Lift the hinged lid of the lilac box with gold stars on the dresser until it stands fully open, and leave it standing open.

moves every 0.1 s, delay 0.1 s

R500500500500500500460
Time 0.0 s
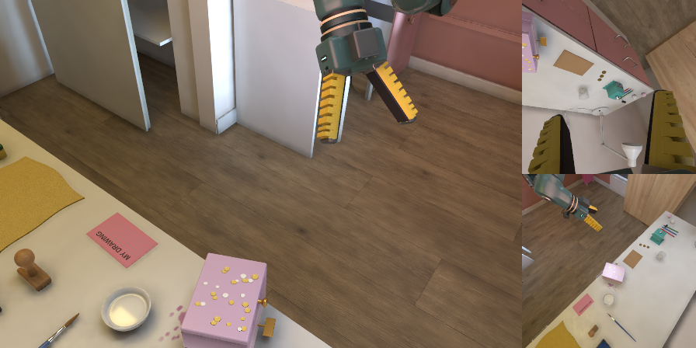C543 R539595368525575439594497535092e579575450

R499505497501498503460
R498514491502495508460
R496525484503492515460
R493534478505488520460
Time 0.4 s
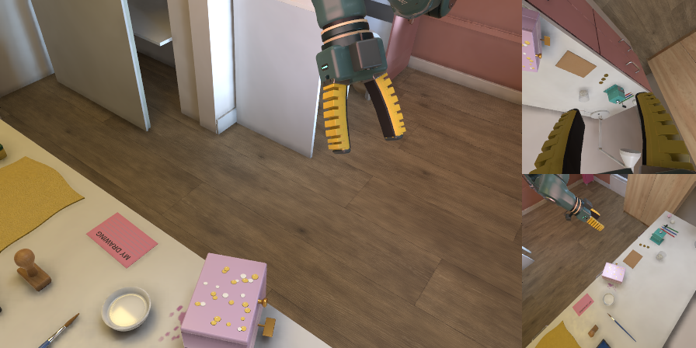C543 R538601364520579443591507542052e577576449

R490542474507485524460
R487548470509482527468
R484551470511480528500
R481550469512479528500
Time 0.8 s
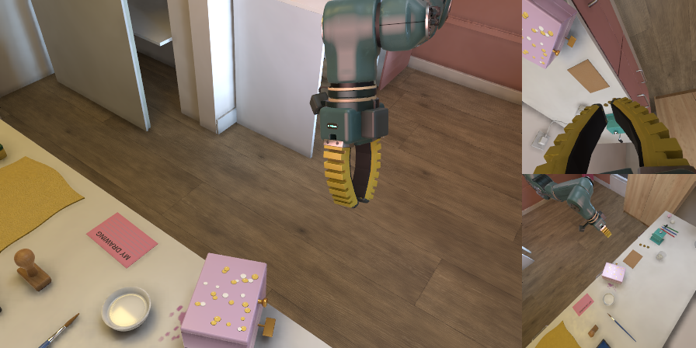C543 R533620352502590457569530566003e572580439

R479549470513479527500
R477549472515479526500
R475545474515480523500
R476540478514481520500
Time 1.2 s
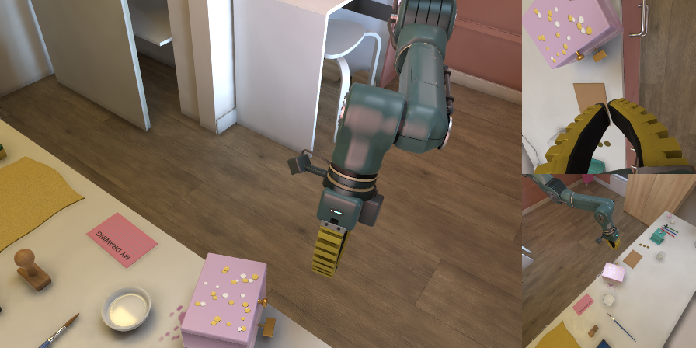C543 R523641340479594474533532589003e569581421

R481530483512485515500
R486521489509490511500
R492511494504495506500
R497505499501498502500
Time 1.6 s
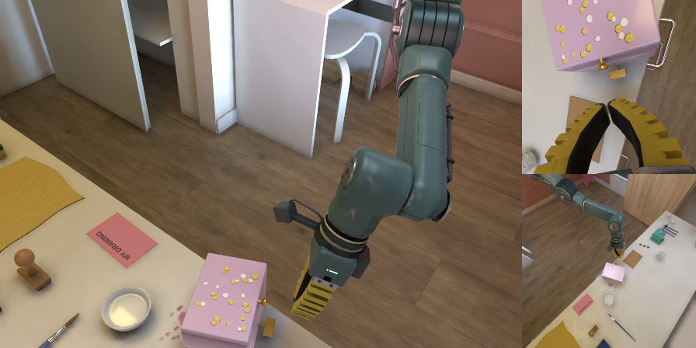C543 R517651334467593483514523596003e567579410

R499501500
hold
hold
R496504500
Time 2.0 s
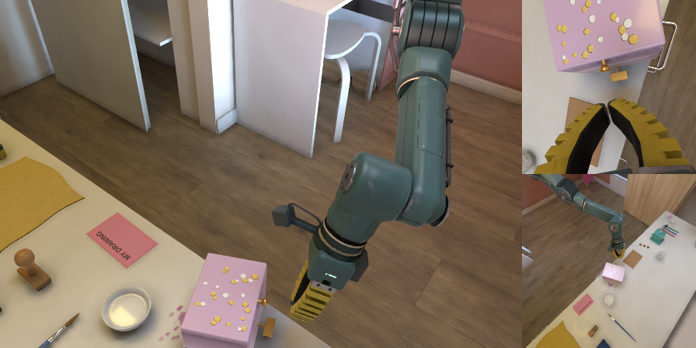C543 R517651334467593482513523596003e567579410

R489511500500501501500
R482515500
R479517502
R480513503
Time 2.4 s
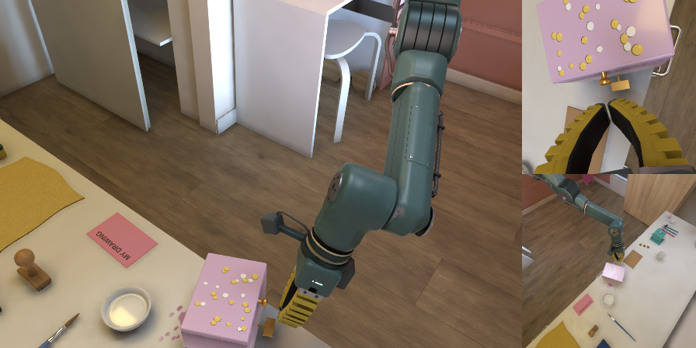C543 R511656334466592483514523596003e565578407

R484506504
R490498503
R495492503
R498487503
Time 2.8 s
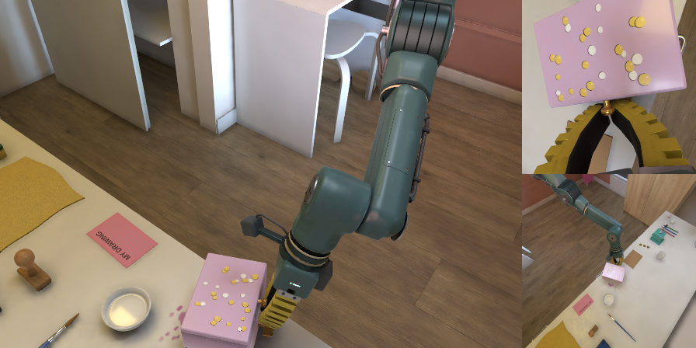C543 R505657336466592483514523596003e561577406

R498481501
R497476500
R494472500
R489470501
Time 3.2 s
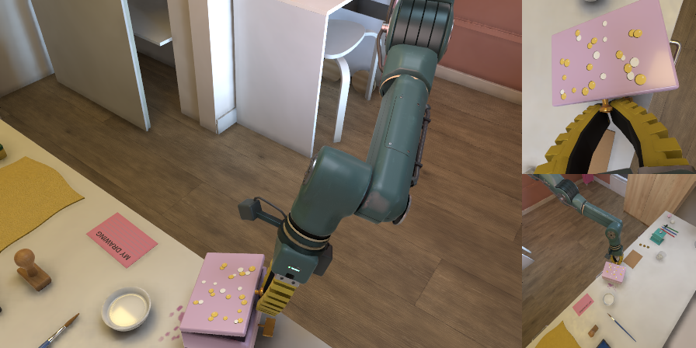C543 R504647337466592482514523596004e562577409

R483470503
R479473505
R476476505
R474480505
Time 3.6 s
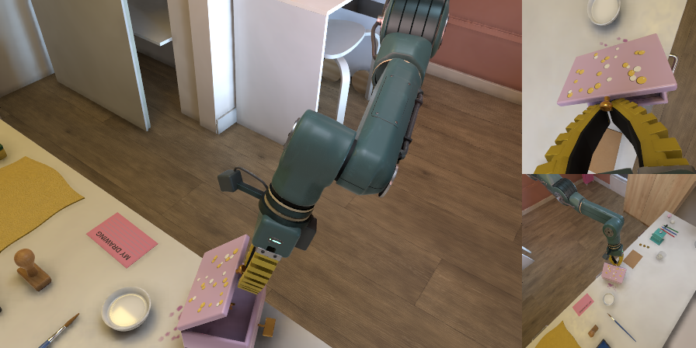C543 R496636338466592482514524596003e558574409

R473485505
R473490506501500499500
R474493506
R477496506500500500500
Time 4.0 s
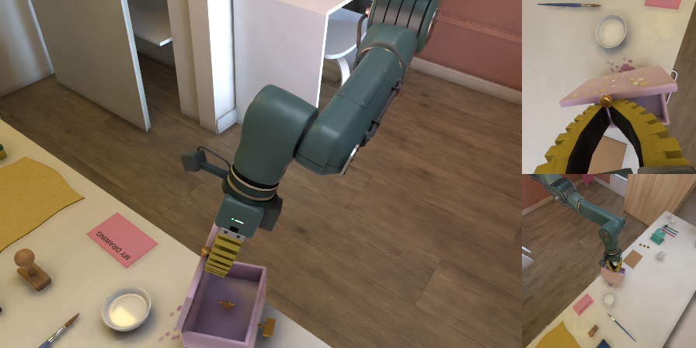C543 R484630341467593483514523596003e552571406

R480499505
R483500504
R487500502
R492501502
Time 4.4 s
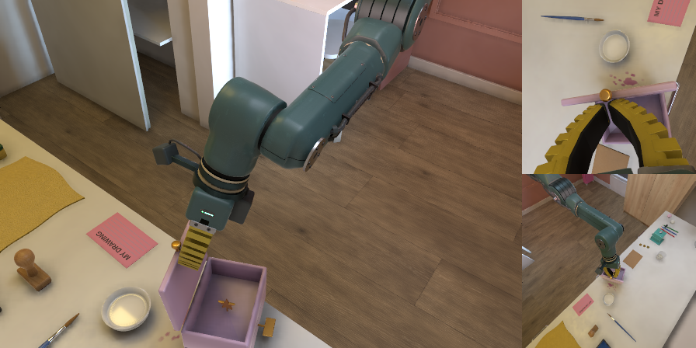C543 R477630342467593483514523596003e548569405

R496501501
hold
hold
R501500500
R507498500
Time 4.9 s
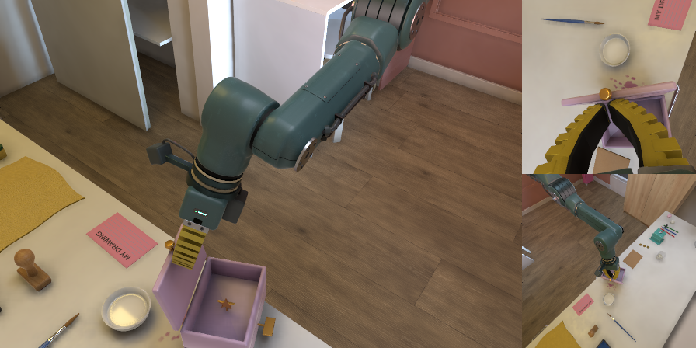C543 R476630342467593483514523596003e548569405

R516495499500500499540
R528489497500500499540
R537482496500500500540
R543476497500500501540
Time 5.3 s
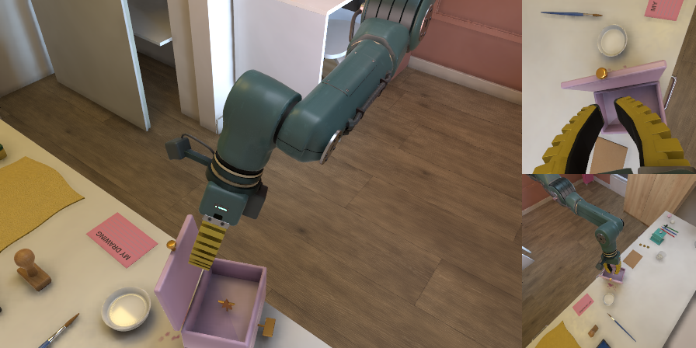C543 R487626342467593482514523596032e554572409

R543473498500500500540
R539473498500500500540
R533476499501500500533
R526481499
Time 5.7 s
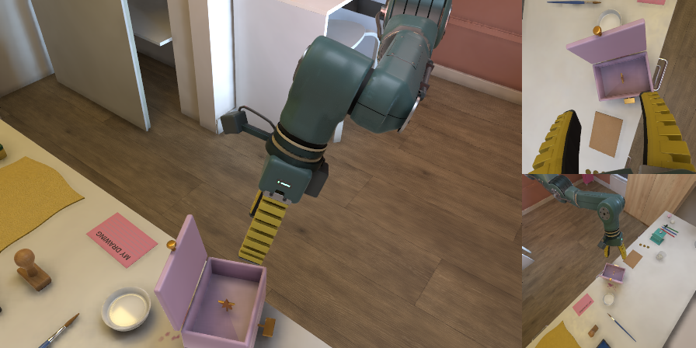C543 R504614341466592482513524596086e563573413

R517487499
R508493500
hold
hold
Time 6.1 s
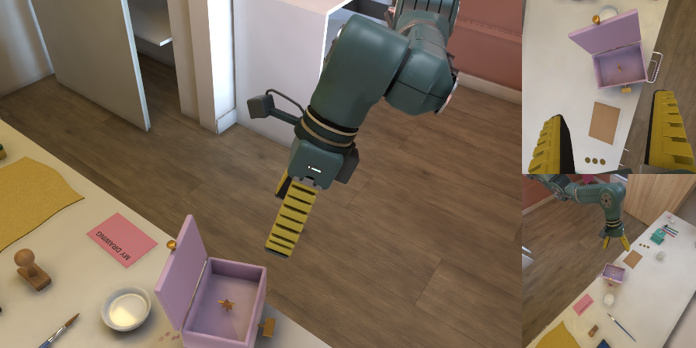C543 R508611341466592483513523596092e564573414

hold
hold
hold
hold
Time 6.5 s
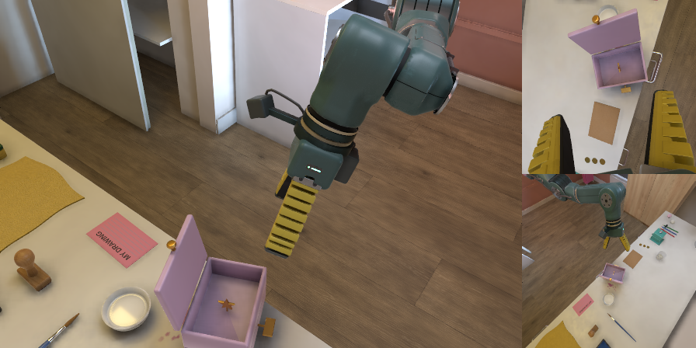C543 R508611341466593483514523596092e564573414

hold
hold
hold
hold
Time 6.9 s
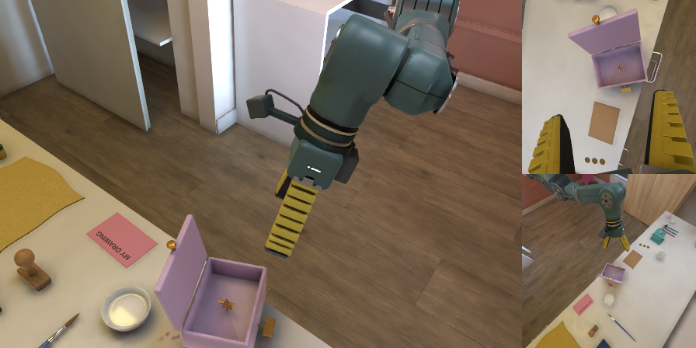C543 R508611341466593483513523596092e564573414

done
